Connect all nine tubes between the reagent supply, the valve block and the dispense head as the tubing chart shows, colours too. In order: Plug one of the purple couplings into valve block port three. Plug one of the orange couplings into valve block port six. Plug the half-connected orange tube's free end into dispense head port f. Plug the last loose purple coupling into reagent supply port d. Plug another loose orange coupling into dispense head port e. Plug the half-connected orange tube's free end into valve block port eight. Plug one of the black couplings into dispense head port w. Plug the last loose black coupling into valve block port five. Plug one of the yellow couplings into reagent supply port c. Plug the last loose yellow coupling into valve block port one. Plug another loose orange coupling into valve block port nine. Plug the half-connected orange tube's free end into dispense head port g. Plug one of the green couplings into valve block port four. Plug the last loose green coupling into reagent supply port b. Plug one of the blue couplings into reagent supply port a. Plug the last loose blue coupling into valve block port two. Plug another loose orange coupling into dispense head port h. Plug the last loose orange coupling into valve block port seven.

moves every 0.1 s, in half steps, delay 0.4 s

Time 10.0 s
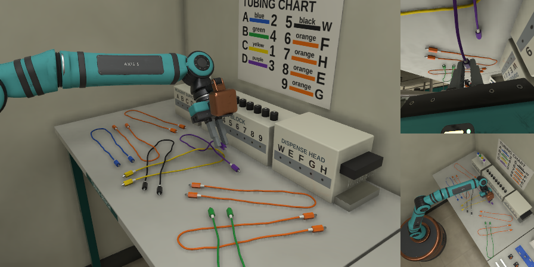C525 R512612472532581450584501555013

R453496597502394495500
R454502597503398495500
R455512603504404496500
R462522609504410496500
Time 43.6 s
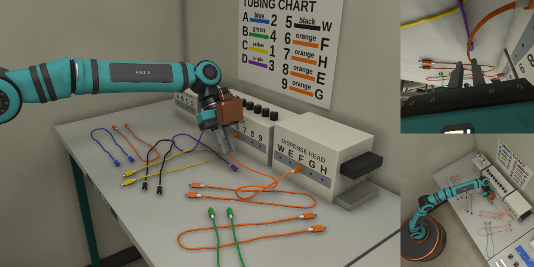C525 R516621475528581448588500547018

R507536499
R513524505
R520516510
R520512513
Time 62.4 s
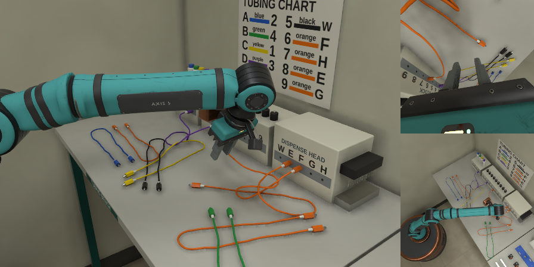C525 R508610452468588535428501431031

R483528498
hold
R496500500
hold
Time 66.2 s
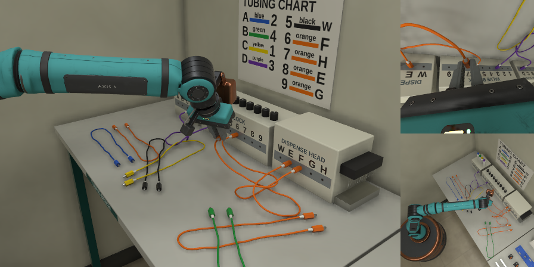C525 R512608474528584545416499554013

R548556539498528499500
R546560539500518500500
R538552530
R522530517
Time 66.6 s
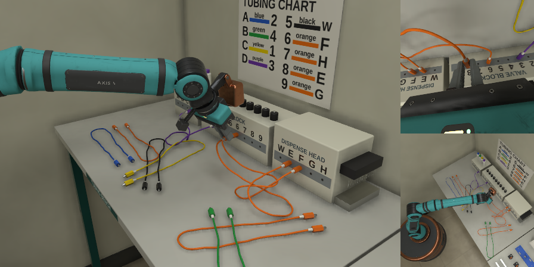C525 R518611479542584535437500577013

hold
hold
hold
hold
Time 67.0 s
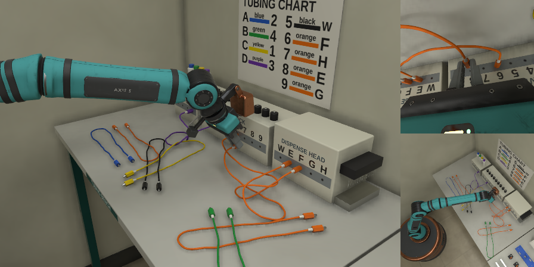C525 R525621485545584530445500583013

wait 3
R509494508500502500500
R521494516
R529494522498502499500
R529496521
R527494520
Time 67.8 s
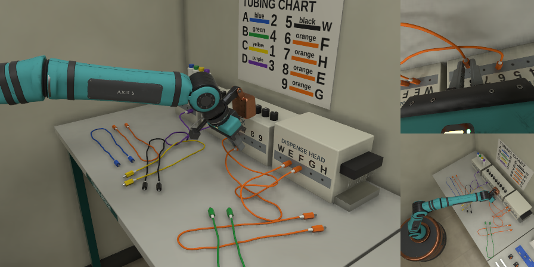C525 R526622485545584530445500583013

R524494518501502498500
R521496516
R517496514
hold
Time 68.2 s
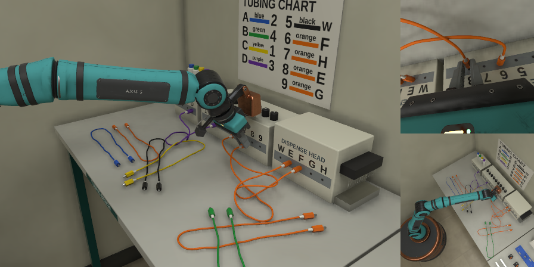C525 R531621489545584529445501584013

hold
R499496502
R494498498
R492496497
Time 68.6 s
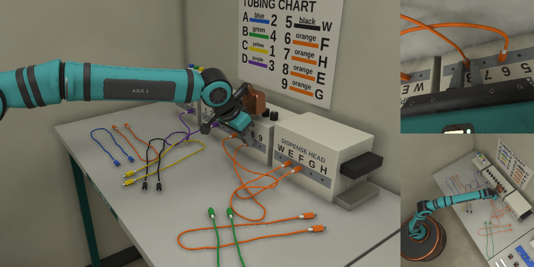C525 R534621491545585528446500584013

hold
R494496498
hold
hold
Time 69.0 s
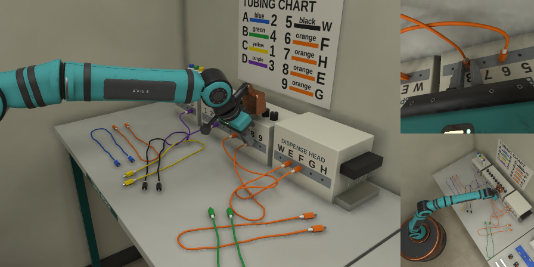C525 R534621491546584529446501584013

R494496498500498500515
R494496498500498500514
hold
hold
R491490496
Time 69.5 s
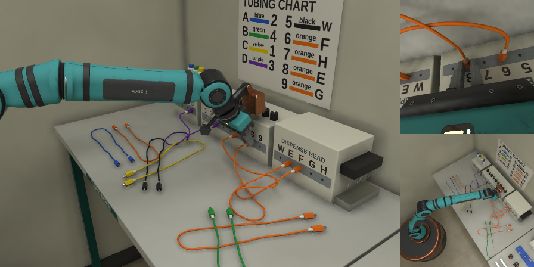C525 R534621491546584529446501584013

R480476490
R460456477500504500500
R441436462500508500500
R423434453500526500500
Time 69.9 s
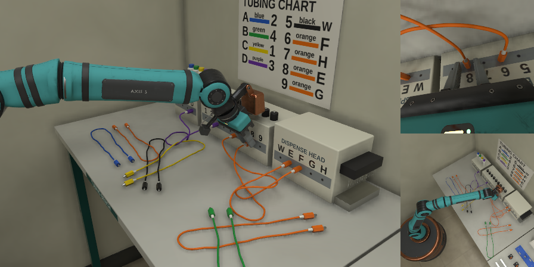C525 R534621491546584529446501584027

R412444448501552498500
R411466451501574498500
R416484453502586496500
R420494456499590496500
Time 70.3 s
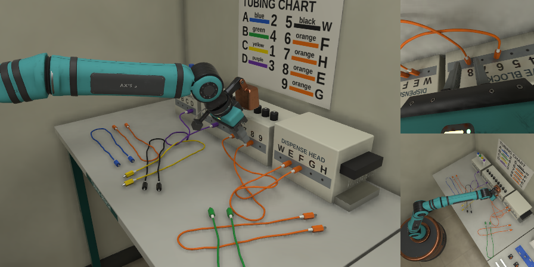C525 R527614486547584528448500585027

R423498457499592494500
R421498458498594494500
R415498457498600496500
R410498454497604496500
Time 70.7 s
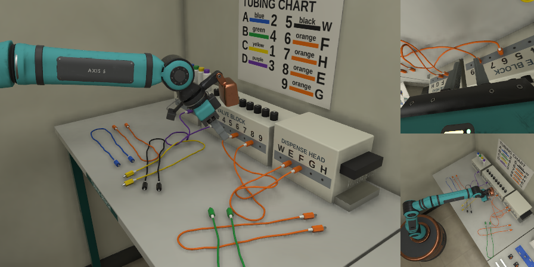C525 R513609478555583508486499599027

R407498452494608496500
R405500453494610497500
R404500454493610498500
R401506456494608497500
